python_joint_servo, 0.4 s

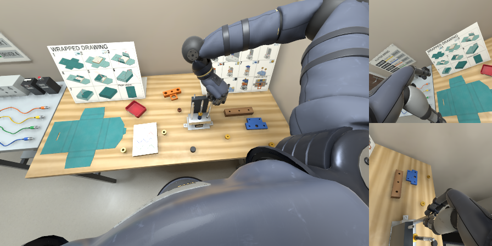R joints 106 44 -118 112 -74 103 19, 399 -267 207, 3 3 -100, -72 -70 -4, 4, tips 16 35 125, 21 55 125, 5 54 123, -10 40 66, -22 39 59. L joints 92 66 -53 107 78 -98 36, 508 342 458, 0 0 -100, -100 0 0, 96, tips 15 12 123, 23 -106 124, 6 -106 125, -10 -40 66, -21 -39 59. Torso joints 749. Base. Head -21 61. Camera 112 -24 642, 46 -18 -87, -36 -93 0
right.servo_j([1.851, 0.775, -2.061, 1.956, -1.291, 1.800, 0.337])
right.gripper.move(0.004)
right.move_thumb(0.016, 0.035, 0.125)
right.move_index(0.021, 0.055, 0.125)
right.move_middle(0.005, 0.054, 0.123)
right.move_ring(-0.010, 0.040, 0.066)
right.move_little(-0.022, 0.039, 0.059)
left.servo_j([1.604, 1.154, -0.928, 1.868, 1.366, -1.707, 0.623])
left.gripper.move(0.096)
left.move_thumb(0.015, 0.012, 0.123)
left.move_index(0.023, -0.106, 0.124)
left.move_middle(0.006, -0.106, 0.125)
left.move_ring(-0.010, -0.040, 0.066)
left.move_little(-0.021, -0.039, 0.059)
torso.move(0.749)
base.move(0.000, 0.000, 0.000)
head.move(-0.372, 1.058)

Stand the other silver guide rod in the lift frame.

right.servo_j([1.821, 0.769, -2.070, 1.949, -1.316, 1.777, 0.340])
right.gripper.move(0.000)
right.move_thumb(0.015, 0.045, 0.122)
right.move_index(0.021, 0.051, 0.124)
right.move_middle(0.005, 0.048, 0.120)
right.move_ring(-0.010, 0.040, 0.065)
right.move_little(-0.021, 0.039, 0.060)
left.servo_j([1.604, 1.154, -0.927, 1.870, 1.366, -1.707, 0.624])
left.move_middle(0.005, -0.106, 0.125)
left.move_ring(-0.010, -0.040, 0.067)
left.move_little(-0.021, -0.039, 0.060)
head.move(-0.370, 1.057)
